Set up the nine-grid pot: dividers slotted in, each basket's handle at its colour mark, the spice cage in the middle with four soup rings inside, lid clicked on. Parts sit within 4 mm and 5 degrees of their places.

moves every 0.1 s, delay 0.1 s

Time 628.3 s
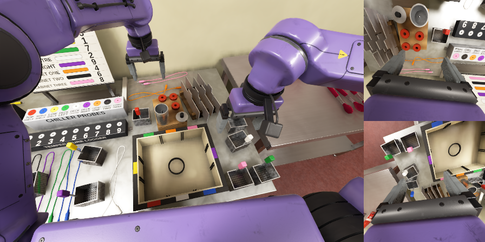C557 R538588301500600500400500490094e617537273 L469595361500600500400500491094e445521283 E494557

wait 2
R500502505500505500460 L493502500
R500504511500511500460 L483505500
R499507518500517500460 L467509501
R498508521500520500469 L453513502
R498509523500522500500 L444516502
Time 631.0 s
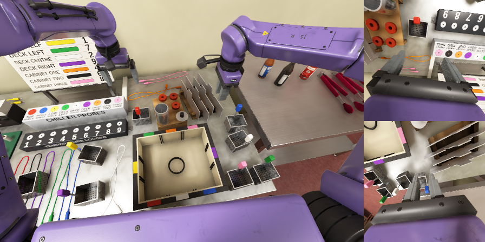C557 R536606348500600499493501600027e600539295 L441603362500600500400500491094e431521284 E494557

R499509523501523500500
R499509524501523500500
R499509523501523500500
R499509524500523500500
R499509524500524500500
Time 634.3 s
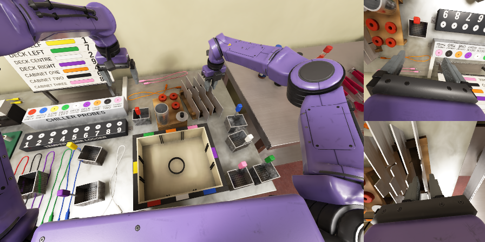C557 R535635385500600500593500537027e575560313 L441603362500600500400500491094e431521284 E494557

hold
R500499500500500500474
hold
hold
hold
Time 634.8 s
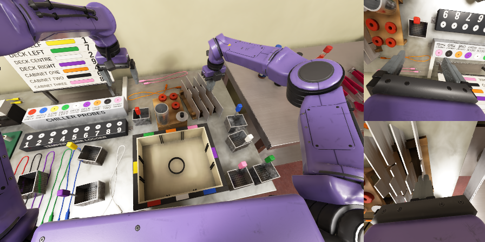C557 R535635385500600500593500537002e575560313 L441603362500600500400500491094e431521284 E494557

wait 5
R500498499
hold
hold
hold
R500491500
R500481500
R500465500
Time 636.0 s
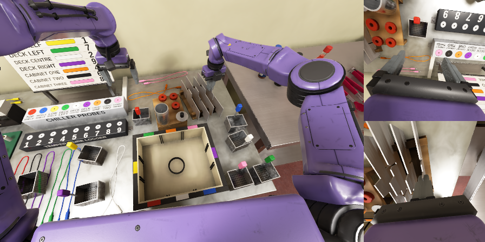C557 R535633385500600500593500537002e575559313 L441604362500600500400500491094e431521283 E494557

R499452497500498500500
R496442492500494500500
R492438484500489500500
R486442473500484500500
R480449462500480501500
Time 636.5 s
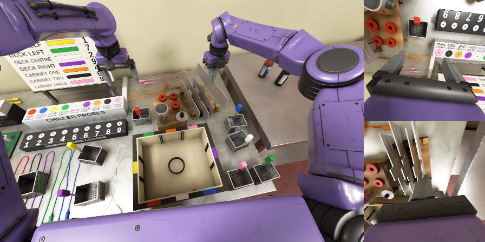C557 R533612382500600500590500544002e577547309 L441604362500600500400500491094e431521283 E494557

R476461453499477501500
R475470449499476501500
R474479447499476501500
R473485447500476501500
R473490446500476501500
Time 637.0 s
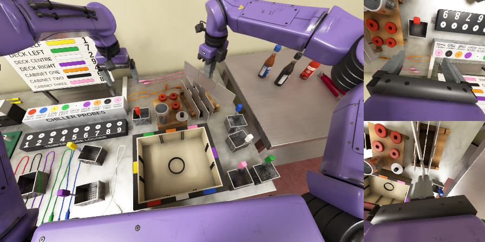C557 R523597362498600500570501571002e584537302 L441603362500600500400500491094e431521284 E494557

R473493446500476501500
R473496446499476501500
R472498446500475502500
R472501446500476502500
R472502446500476502500
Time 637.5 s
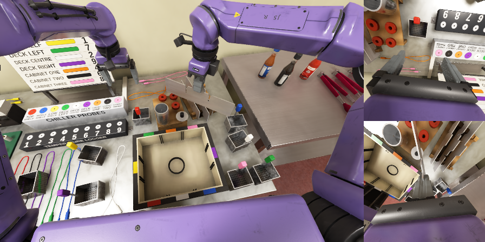C557 R511594339497600500540501592002e587534299 L441603362500600500400500491094e431521284 E494557

R473504446500476501500
R473506446500476501500
R473510446500476501500
R473516447500476501500
R476526452501477501500
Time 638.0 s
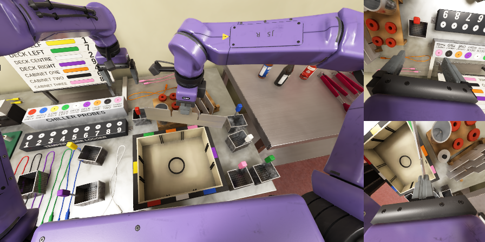C557 R499597316495600499505501600002e583533300 L441603362500600500400500491094e431521284 E494557

R480534460501480502500
R487535473500486501500
R493530486
R498518496499497500500
hold
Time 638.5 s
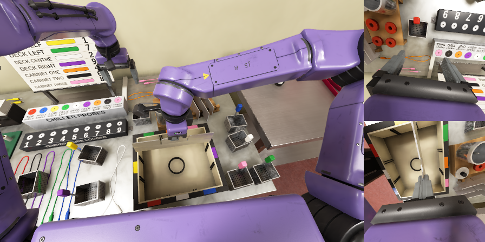C557 R493610303494600499482500598002e577537304 L441603362500600500400500491094e432521284 E494557

R500501500
hold
hold
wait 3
R499504500
R499509500
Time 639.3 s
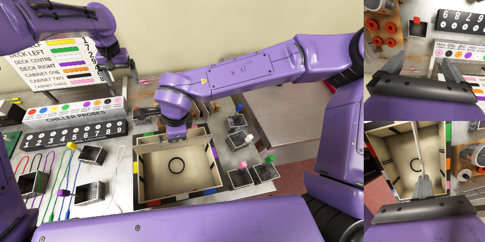C557 R493612303494600498482500598002e577537305 L441603362500600500400500491094e431521284 E494557

R500513500
R501514500
R502514501
R502514500
R500514500501500498500
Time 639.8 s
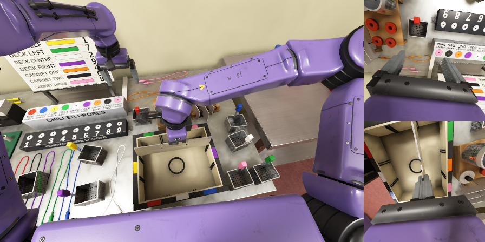C557 R493617303494600498482501598002e577540306 L441603362500600500400500491094e432521284 E494557

R498514499502500496500
R497514499502500495500
R498514499501500496500
R499509500
R500505500500500499500
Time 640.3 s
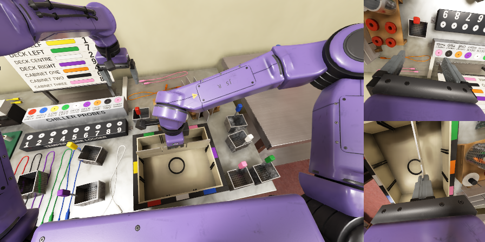C557 R492624303499600500482500598002e571541308 L441603362500600500400500491094e432521284 E494557

hold
hold
hold
R500505500
R500512500
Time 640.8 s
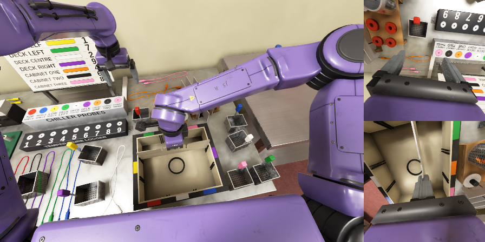C557 R492625303500600500482500598002e571541308 L441603362500600500400500491094e432521284 E494557

R500520500
R500523500
R500522500
R500519500
R500511500
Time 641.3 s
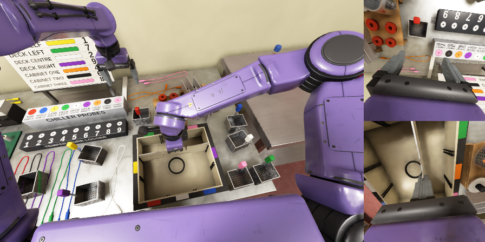C557 R492633303500600500482500598002e568545310 L441603362500600500400500491094e432521284 E494557

R500505500
hold
hold
R500500500500500500524
hold
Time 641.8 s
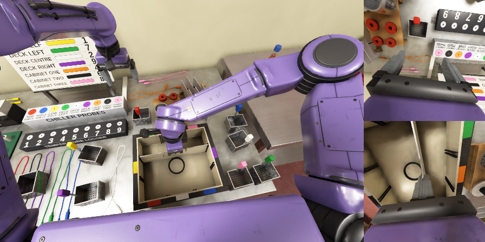C557 R492636303500600500482500598011e568546311 L441603362500600500400500491094e431521284 E494557

hold
hold
hold
hold
hold
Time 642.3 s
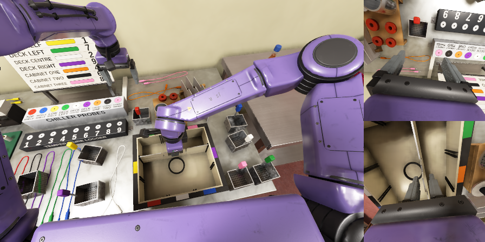C557 R492636303500600500482500598026e568546311 L441603362500600500400500491094e431521284 E494557

hold
hold
hold
R500492500
R500483500500501500500
R501474503500504500500
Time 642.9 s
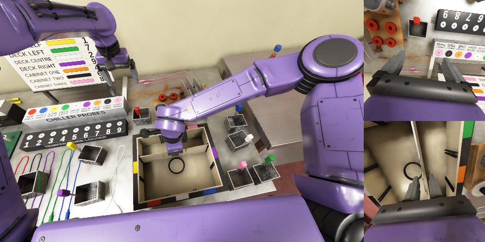C557 R492634303500600500482500598026e569545310 L441603362500600500400500491094e432521284 E494557

R503471507500508500500
R507475520500514500500
R511483532500519500500
R514492542500522500500
R516496545500523500500
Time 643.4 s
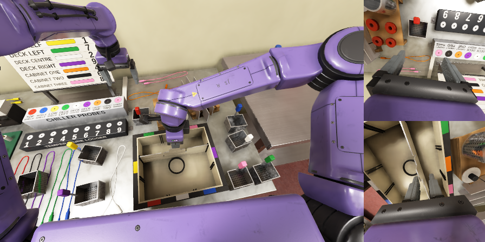C557 R494624310499600500499500600026e575542308 L441603362500600500400500491094e432521284 E494557

R516498546500523500500
R516498545500523500500
R516498545500523499500
R516498545500523499500
R515498546500523499500
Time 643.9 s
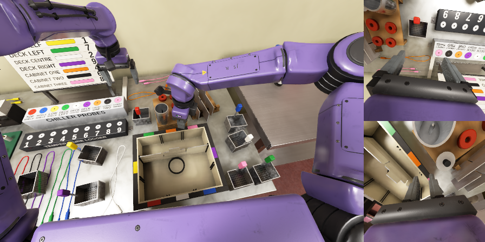C557 R501623330500600500534501594026e579544308 L441603362500600500400500491094e431521284 E494557

R515499546500523500500
R515498546501524500500
R516499545501524500500
R516498545501523500500
R516499546501523500500
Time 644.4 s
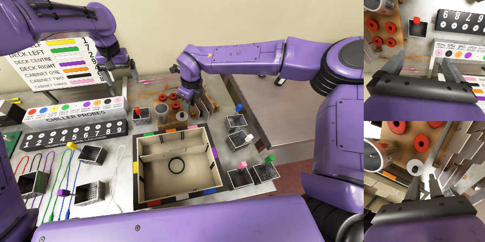C557 R508623350500600500565501576026e578547309 L441603362500600500400500491094e431521284 E494557

R515498546501523500500
R515499545500523500500
R515498545500523500500
R515499543500522500500
R512502535501518499500
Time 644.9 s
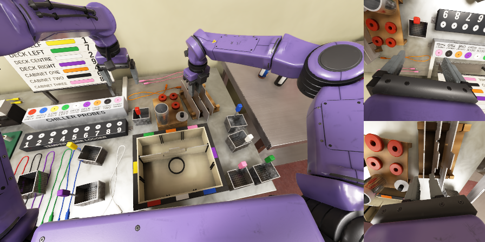C557 R515622370499600499587501550026e572551312 L441603362500600500400500491094e432521284 E494557

R509505524501513499500
R504504512
R501502505
R500500501
hold
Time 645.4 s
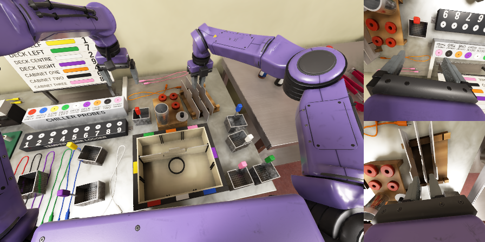C557 R518623378500600500593500536026e568553313 L441603362500600500400500491094e431521284 E494557

hold
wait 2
R500504500
R500510500
R500521500
R500528501
